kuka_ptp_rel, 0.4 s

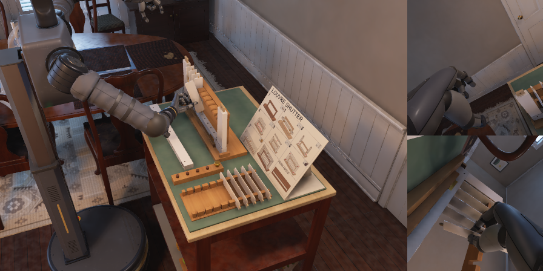R joints 51 23 -105 79 -73 -46 50, 597 8 156, 100 0 -3, 0 100 4, 0, tips 15 39 124, 16 56 125, 7 45 63, -10 43 55, -22 42 51. L joints 91 74 -72 131 53 -75 62, 518 285 493, 35 2 -94, -94 -5 -35, 43, tips 15 -7 124, 15 -86 125, 6 -43 74, -10 -40 66, -22 -39 59. Torso joints 900. Base. Camera 47 -1435 1191, 30 72 -63, 92 -39 -1

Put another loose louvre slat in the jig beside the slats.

R: PTP_REL {A1 0.56, A2 0.10, A3 -0.14, A4 -0.96, A5 0.29, A6 2.71, A7 2.38}
L: PTP_REL {A1 -0.01, A2 0.08, A3 0.01, A4 0.02, A5 0.02, A6 0.06, A7 -0.03}
L: GRIP(43.1)
